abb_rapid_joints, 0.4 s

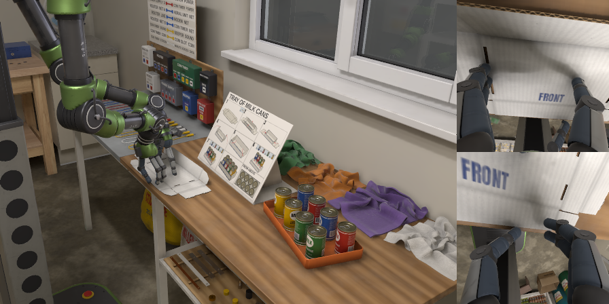R joints -23 -8 84 25 -74 92, 362 -95 828, 7 -27 -96, 23 -93 27, 36, tips 0 -28 146, 12 26 147, -12 26 147. L joints -20 13 55 43 -63 86, 474 3 816, 2 0 -100, -10 -100 -1, 126, tips 0 75 146, 12 -74 146, -12 -75 146. Torso joints 816. Base. Camera -440 -1438 1638, 59 69 -41, 76 -65 1
T_ROB_R: MoveAbsJ [-22.8,-7.9,83.6,24.9,-73.6,92.1], vmax, fine, tool0;
T_ROB_R: g_MoveTo 36.2;
T_ROB_R: Set_thumb [0.0,-27.7,145.6];
T_ROB_R: Set_index [11.5,25.5,146.7];
T_ROB_R: Set_middle [-11.5,25.5,146.7];
T_ROB_L: MoveAbsJ [-20.5,13.2,54.8,43.5,-63.2,85.8], vmax, fine, tool0;
T_ROB_L: g_MoveTo 126.1;
T_ROB_L: Set_thumb [0.0,74.9,145.5];
T_ROB_L: Set_index [11.5,-74.0,146.5];
T_ROB_L: Set_middle [-11.5,-75.0,146.4];
Set_torso [816.4];
Set_base [0.0,0.0,0.0];

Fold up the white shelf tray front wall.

T_ROB_R: MoveAbsJ [-21.6,-6.2,81.6,24.9,-73.7,91.0], vmax, fine, tool0;
T_ROB_R: g_MoveTo 35.7;
T_ROB_R: Set_thumb [0.0,-26.5,145.2];
T_ROB_R: Set_index [11.5,25.9,146.8];
T_ROB_R: Set_middle [-11.5,25.9,146.8];
T_ROB_L: MoveAbsJ [-21.2,14.3,50.1,42.2,-60.9,85.3], vmax, fine, tool0;
T_ROB_L: g_MoveTo 117.2;
T_ROB_L: Set_thumb [0.0,51.9,152.2];
T_ROB_L: Set_index [11.5,-65.3,149.6];
T_ROB_L: Set_middle [-11.5,-61.2,150.6];
Set_torso [814.7];
